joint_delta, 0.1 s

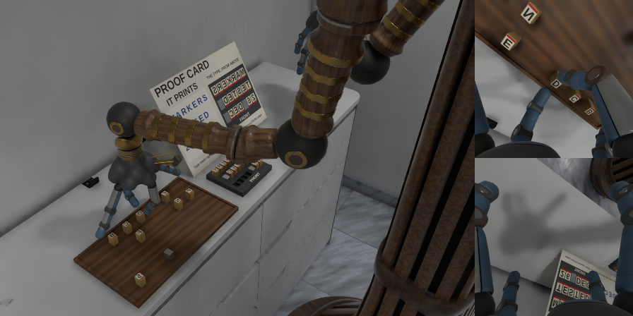R joints -51 27 83 106 -29 -108 -130, 569 -350 1122, 0 0 -100, 0 100 0, 195, tips 0 -110 179, 109 0 179, 0 109 179, -109 0 179. L joints -37 8 68 89 -7 -92 -19, 528 428 958, 0 -2 -100, -98 -20 0, 25, tips 0 22 179, 146 0 158, 0 -23 179, -141 0 162. Torso joints 732. Camera -300 833 1826, 58 -53 -62, -67 -74 1

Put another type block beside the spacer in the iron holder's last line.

R499500501501500499500500 L507507505491485511490499t500500499i500500500m500500500r497500497
